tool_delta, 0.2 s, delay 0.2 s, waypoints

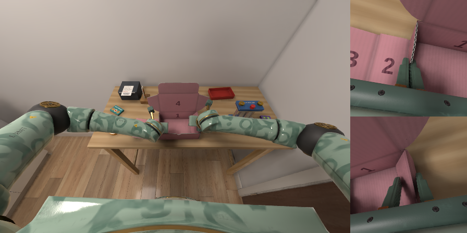R 113 536 371, -7 82 57, 100 10 -2, 30. L -87 561 360, 1 79 61, 100 0 -1, 2. Base. Head 2 53. Camera 1409, 0 80 60, 100 0 0

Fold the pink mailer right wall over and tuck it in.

R493505515490506493501 L500501500500499501498 B500500500 E496500
